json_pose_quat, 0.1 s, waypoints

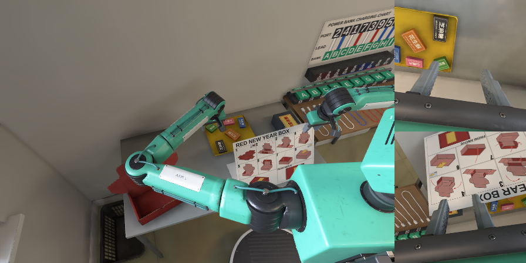R 432 -45 1146, 22 3 -98, -15 99 -1, 37. L 537 370 1065, 21 5 -98, -21 98 0, 66. Base. Camera -135 406 1872, 63 3 -78, -2 -100 -5
{"right": {"position": [0.432, -0.045, 1.146], "rotation": [0.111, -0.077, 0.991, 0.006], "gripper": 0.037}, "left": {"position": [0.537, 0.370, 1.065], "rotation": [0.109, -0.107, 0.988, 0.014], "gripper": 0.066}, "base": [0.000, 0.000, 0.000]}

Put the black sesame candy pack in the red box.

{"right": {"position": [0.431, -0.044, 1.147]}, "left": {"position": [0.559, 0.363, 1.005], "rotation": [0.111, -0.113, 0.987, 0.013]}, "base": [0.000, -0.001, 0.000]}
